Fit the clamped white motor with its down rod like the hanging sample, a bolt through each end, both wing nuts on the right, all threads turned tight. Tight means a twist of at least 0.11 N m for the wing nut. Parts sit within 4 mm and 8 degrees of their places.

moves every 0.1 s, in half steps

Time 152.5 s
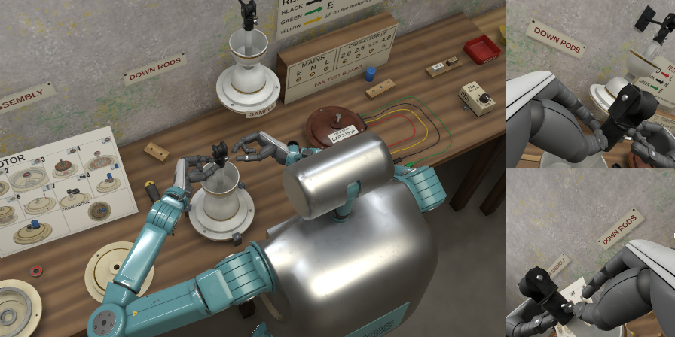C558 R493825465411497455455488589001t515536624i516560625m506544573e614858463 L476824457582530549551500414000t515465624i516445625m507455563e426818344

R479498489i500502501
R479500489
R486500493
hold
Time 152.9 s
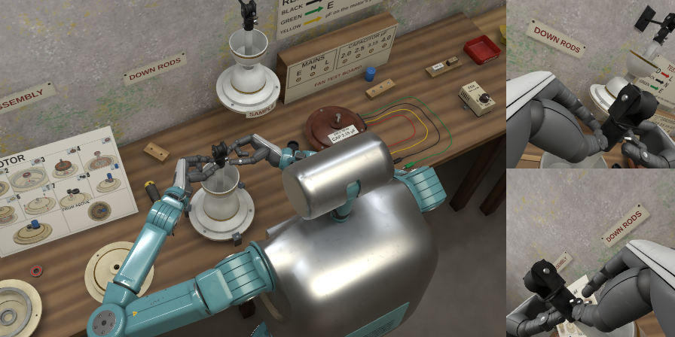C558 R489825463411497454455488589005t515533624i516561626m506544575e609859461 L476824457582530549551500414000t515465624i516445625m507455563e426818344

hold
hold
R502500501486500493500
R502500501472500485500
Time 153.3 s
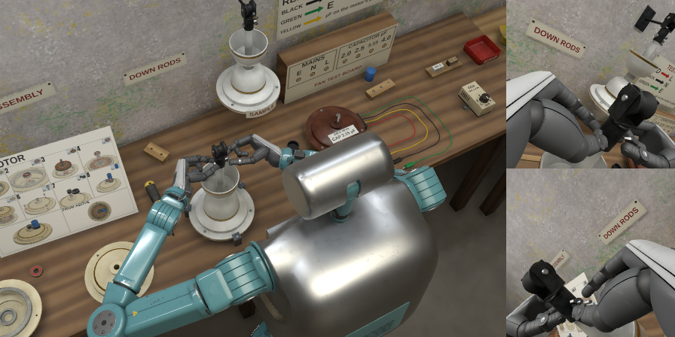C558 R489825463411497455455496589005t515533624i516561626m506544575e608859461 L476824457582530549551500414000t515465624i516445625m507455563e426818344

R502498501465500484500e493490517
R502500501465500484500
R502500501466498482500
R500500500466498482500
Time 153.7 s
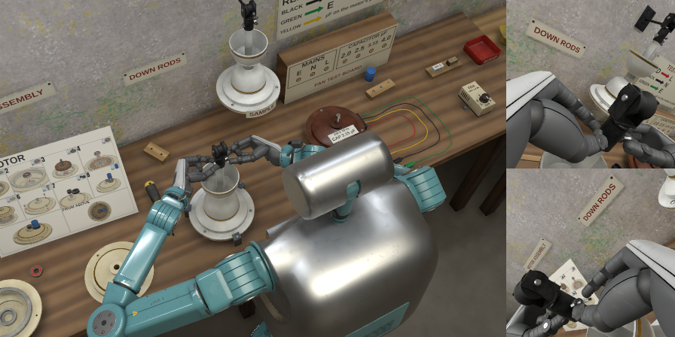C558 R489825463411497455455524586005t515533624i516561626m506544575e606857465 L476824457582530549551500414000t515465624i516445625m507455563e426818344

R502500501466498482500
R503500499466498482500
R502500501466498482500
R500500500466498482500
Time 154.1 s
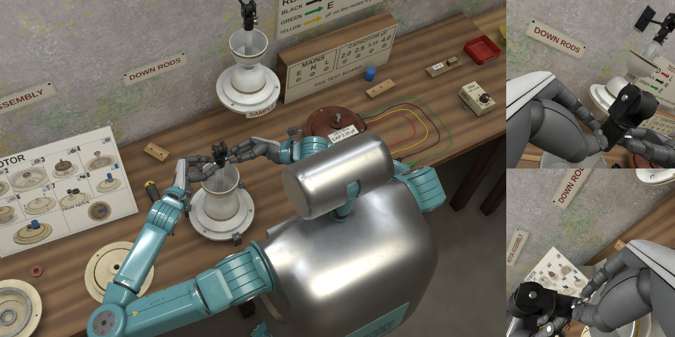C558 R489825463411497455459550577005t515532624i516562626m506544575e603855467 L476824457582530549551500414000t515465624i516445625m507455563e426818344

R502500501466500482500
R502500501466500482500i499499500e482484518
R502500501466498482500t501500500
R502500501466498482500
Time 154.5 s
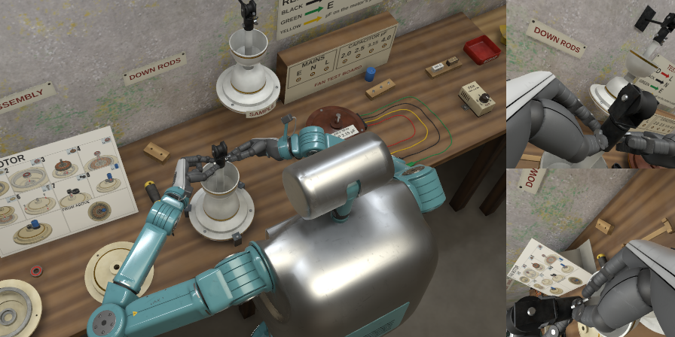C558 R489825463411497455466572561005t515532624i515561626m506544575e599852471 L476824457582530548551500414000t515465624i516445625m507455563e426818344

R502500501466498482500
R502500501466498482500
R502498501466500482500
R500498500466500482500
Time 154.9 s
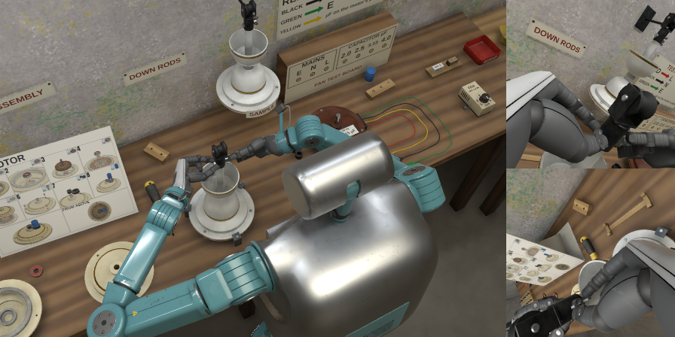C558 R489825463411497455476588541005t515532624i515561626m506544575e595850473 L476824457582530548551500414000t515465624i516445625m507455563e426818344

R502500501466498482500
R502500501466498482500i500500499
R502500501468498483500
R502500501466498482500t502501500
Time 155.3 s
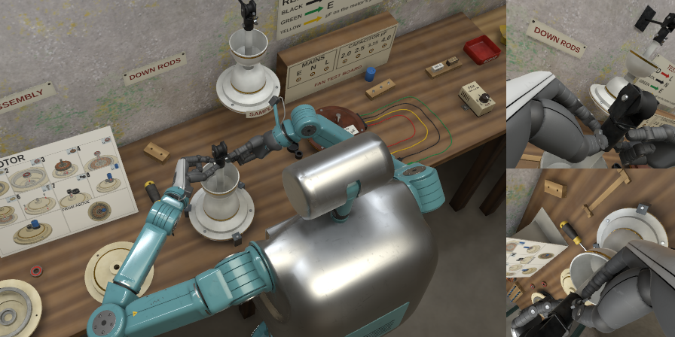C558 R489825462411497455488598518005t515532624i515561625m506544575e591848474 L476824457582530548551500414000t515465624i516445625m507455563e426818344

R501500503465500484500
R501500503465500484500
R502500501466498482500t500503499i500499499m500500499
R502498501466498482500t500505499i500498500m500500497
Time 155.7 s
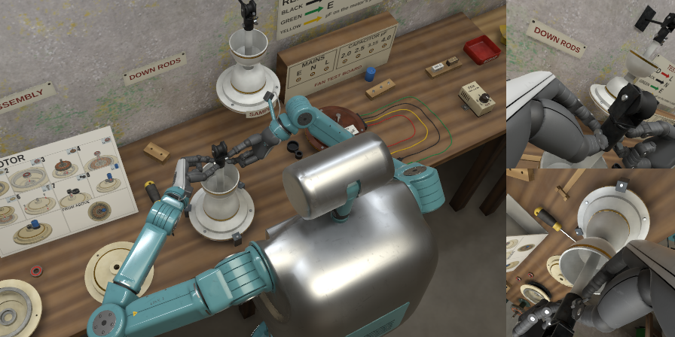C558 R489825462411497455500600493004t515533624i516561624m506544574e587846475 L476824457582530549551500414000t515465624i516445625m507455563e426818344

R502500501466498482500t500504499e487488507
R502500501466498482500m500500497e495484513
R502500501466498482500i500498499m500500497e502478519
R502500501468500483500m500500497e505478521
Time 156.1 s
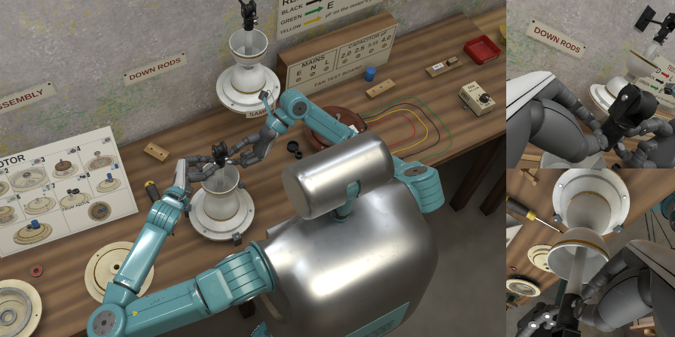C558 R489825462411497455513594469002t514535624i516560625m506544570e585843477 L476824457582530549551500414000t515465624i516445625m507455563e426818344

R500500500468498483500t501503500e509472525
R500500496470496484500m500500498e537432555
R502500501468498483500i500499500e545416562
R503502506466502482500e530432542
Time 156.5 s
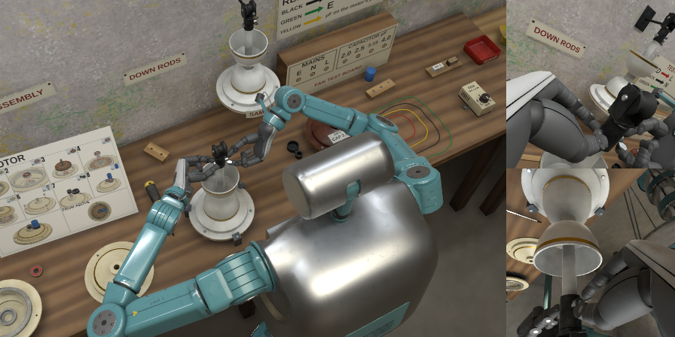C558 R489825462411497455524582448001t514535624i516559624m506544568e591831486 L476824457582530549551500414000t515465624i516445625m507455563e426818344

R501500503465500484500t502501499e510456523
R502500501465498484500i500501500m500500501e503466515
R504500502466498482500t502500500e499472511
R504500502466498482500t501500500i500502501m500499502e496478507
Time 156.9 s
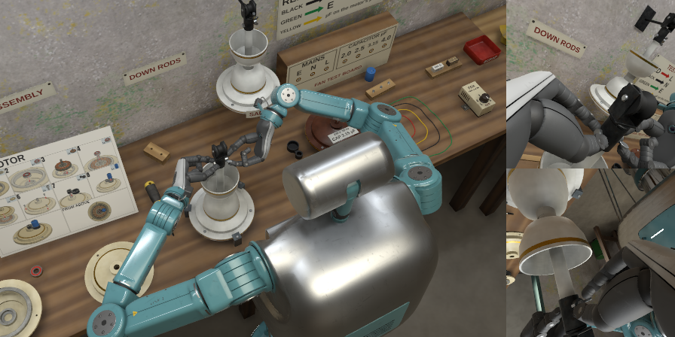C558 R489825462411497455533563430002t514534624i516560624m506544569e593823490 L476824457582530549551500414000t515465624i516445625m507455563e426818344

R501500503477500488500t501502500i500500501
Ri500499500
hold
Rt501501500i499500500
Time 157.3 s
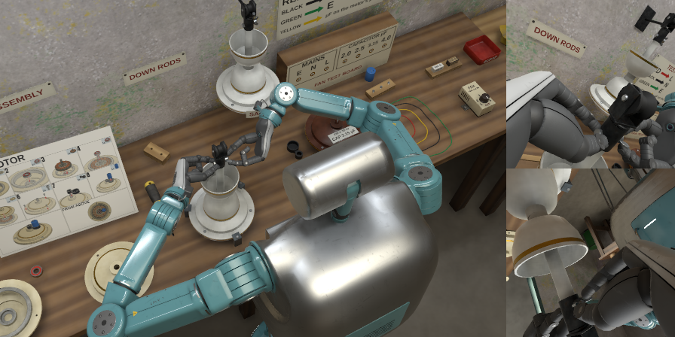C558 R489825463411497455535557426001t514535624i516559625m506543570e592822491 L476824457582530549551500414000t515465624i516445625m507455563e426818344

Rt501500500
R502500501504500502500i500501500m500500501
R502500501514500507500i500501500
R502500501523500512500t501500500m500500502
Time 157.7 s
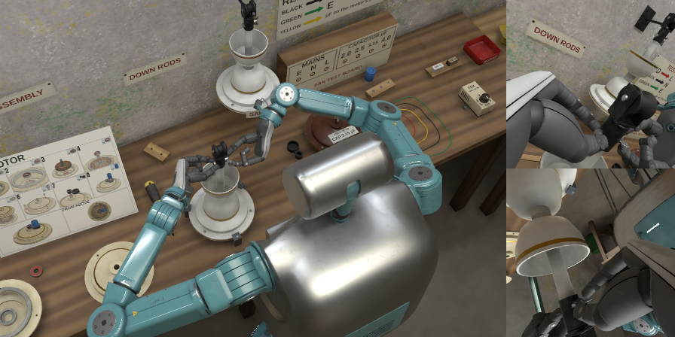C558 R489825463411497455533563430002t514535624i516561625m506543571e592821491 L476824457582530549551500414000t515465624i516445625m507455563e426818344

R502500501527500514500t501498500m500500502
R504500502527500514500t501497500m500500502
R505500503525502513500m500500502
R512500506520502510500t500495500i499504500 Lt503487496
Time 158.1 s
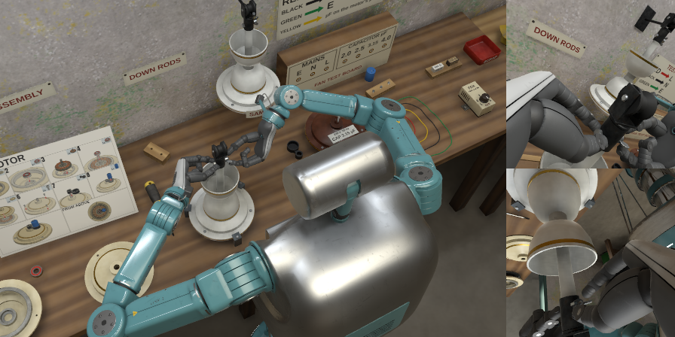C558 R489825463411497455526578442005t515532624i516561625m507543573e595820492 L476824457582530549551500414000t515465624i516445625m507455563e426818344

R525502513511500506500t500496500e529492506
R530502516
R520500508i500502500
hold
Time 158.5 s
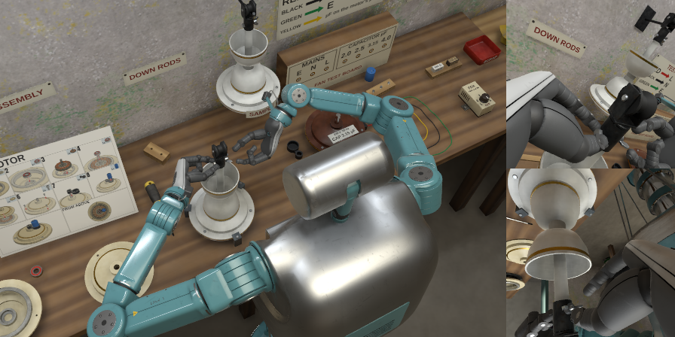C558 R494825465411497455525580445010t515529624i515565625m507543574e600819493 L476824457582530549551500414000t515465624i516445625m507455563e426818344

hold
hold
R501500503511500506500t500504500i500496500
R501500503523500512500i500497499
R502500501537502519500t500502500i500499500
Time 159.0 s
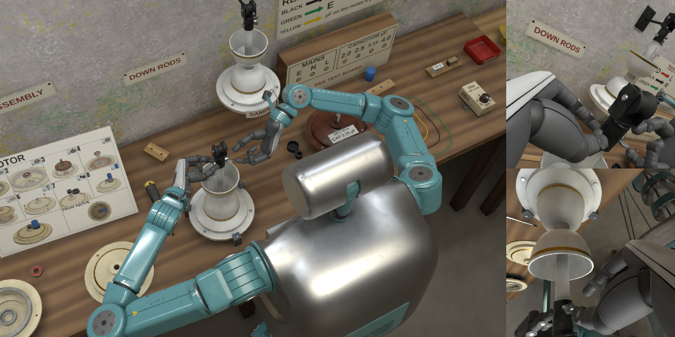C558 R494825465411497455522585451007t515531624i515563625m507543574e601818493 L476824457582530548551500414000t515465624i516445625m507455563e426818344

R502500501546502524500t500501500i500499500
R502500501551502527500t501504499i501496499m500500499
R502500501551502527500t500499500i500501500m500501500
R502500501551502527500t500503499i500498499
